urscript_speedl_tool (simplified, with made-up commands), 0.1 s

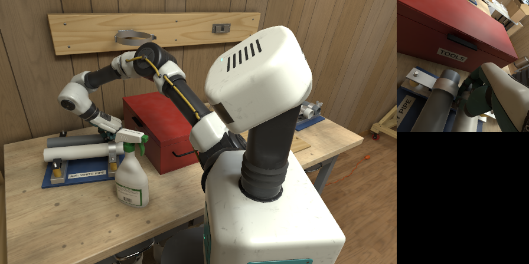R -276 581 821, -4 100 8, 98 2 22, 1, tips 15 35 122, 17 59 123, 7 44 68, -10 42 60, -22 40 53. Base. Camera 666, 4 53 85, 100 -8 0

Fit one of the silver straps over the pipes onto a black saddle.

speedl(in_tool([0.000, 0.000, 0.000, 0.00, 0.00, 0.00]), a=5)
rq_move(214)
set_thumb([-0.008, -0.015, 0.000])
set_index([-0.003, 0.022, 0.000])
set_middle([0.000, 0.000, 0.000])
set_ring([0.000, 0.000, 0.000])
set_little([0.000, 0.000, 0.000])
set_base([0.000, 0.000, 0.00])
